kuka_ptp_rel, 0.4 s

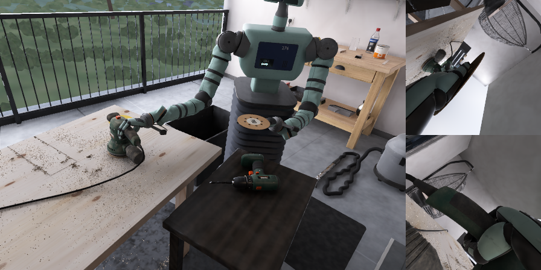R joints 22 16 42 75 -38 -15 47, 529 -649 870, 53 -57 -63, 44 -45 77, 0, tips 13 33 100, 17 40 102, 5 37 100. L joints 29 -3 -27 78 143 -45 77, 484 -124 1019, 14 -43 89, -31 84 45, 25, tips 46 -87 63, 23 -121 81, 3 -129 86. Torso joints 255. Camera 1412 -335 1434, -86 1 -51, -3 100 7

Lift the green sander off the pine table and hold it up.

R: PTP_REL {A1 3.69, A2 -3.92, A3 4.61, A4 1.11, A5 -13.62, A6 1.04, A7 -2.45}
R: SET_index({index_x -0.5, index_y -1.1, index_z -1.0})
L: PTP_REL {A1 -0.13, A2 0.13, A3 0.02, A4 0.22, A5 0.05, A6 -0.04, A7 0.07}
